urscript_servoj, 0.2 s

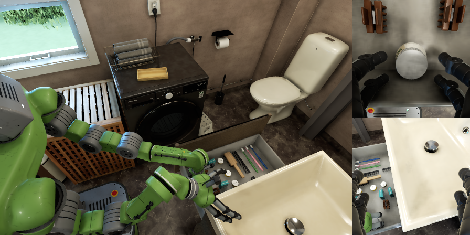R joints 14 -6 94 64 138 121 -132, 596 -328 422, 79 -20 -58, -25 -97 0, 126, tips 18 -74 147, 18 74 147, -18 74 147, -18 -74 147. L joints -33 52 26 16 32 -107 156, 624 -137 77, 11 -2 -99, -1 -100 2, 69, tips 18 45 147, 18 -41 146, -18 -41 146, -18 43 147. Torso joints 411. Camera 347 -472 1063, 26 61 -75, 93 -37 2
servoj([0.2434, -0.0973, 1.6450, 1.1207, 2.4092, 2.1151, -2.2974]) # right
rq_move(0) # right
set_thumb([0.018, -0.074, 0.147]) # right
set_index([0.018, 0.074, 0.147]) # right
set_middle([-0.018, 0.074, 0.147]) # right
set_ring([-0.018, -0.074, 0.147]) # right
servoj([-0.5675, 0.9033, 0.4536, 0.2829, 0.5505, -1.8623, 2.7200]) # left
rq_move(115) # left
set_thumb([0.018, 0.045, 0.147]) # left
set_index([0.018, -0.041, 0.146]) # left
set_middle([-0.018, -0.041, 0.146]) # left
set_ring([-0.018, 0.043, 0.147]) # left
set_torso([0.411])

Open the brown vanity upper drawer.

servoj([0.2441, -0.0981, 1.6450, 1.1214, 2.4102, 2.1155, -2.2977]) # right
servoj([-0.5652, 0.9290, 0.3658, 0.2801, 0.5241, -1.7822, 2.6825]) # left
rq_move(133) # left
set_thumb([0.018, 0.040, 0.147]) # left
set_index([0.018, -0.036, 0.146]) # left
set_middle([-0.018, -0.036, 0.146]) # left
set_ring([-0.018, 0.038, 0.147]) # left
